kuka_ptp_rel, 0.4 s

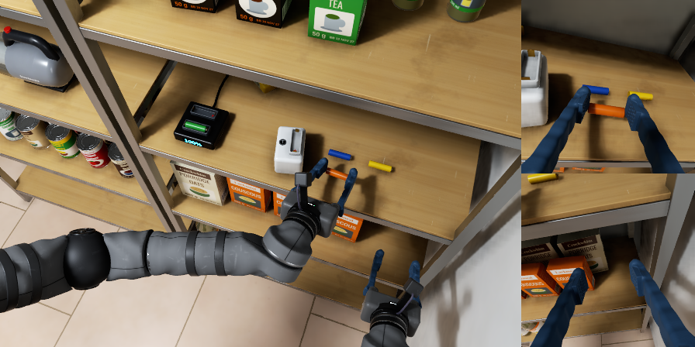R joints 46 55 -80 91 -3 -28 -87, 668 -301 778, 84 20 -50, 23 -97 0, 57. L joints 47 -10 -63 60 -7 -78 -76, 733 -111 891, 93 7 -35, 10 -99 9, 47. Camera 280 -268 1722, 39 30 -87, 55 -83 -4

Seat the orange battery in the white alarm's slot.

L: PTP_REL {A1 3.66, A2 13.11, A3 -8.94, A4 7.16, A5 -13.41, A6 25.13, A7 3.81}
L: GRIP(37.5)
